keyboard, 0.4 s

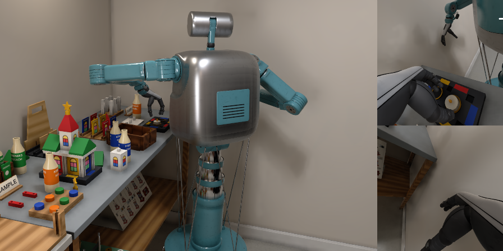R 325 664 2118, 4 100 -8, -49 9 87, 96, tips 15 -12 123, 21 106 124, 4 106 125. L -154 579 1971, 13 98 -16, -70 -3 -71, 56, tips 15 -11 124, 21 -82 126, 4 -82 125. Base. Camera 664, 1 31 95, 100 -4 0

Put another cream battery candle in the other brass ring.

L> a65 r48 w26 i2 q12 j2
